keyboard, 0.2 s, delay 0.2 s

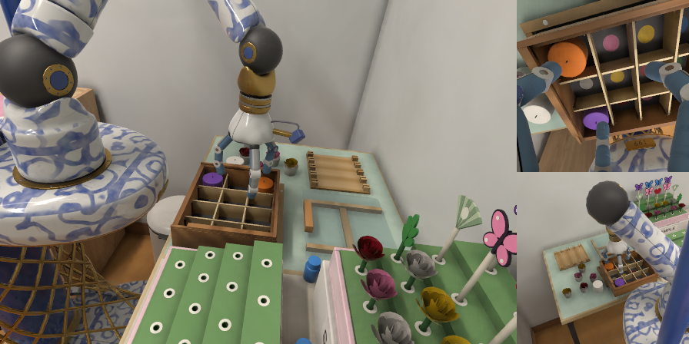R 4 365 534, -4 100 -4, -75 -5 -66, 99, tips 0 -58 147, 50 29 147, -50 28 147. Base. Camera 1247, 4 55 83, 100 -8 0

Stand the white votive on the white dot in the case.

> r4 w3 q1 x2 thumb 0 2 0 index -2 -2 0 middle 2 -1 0
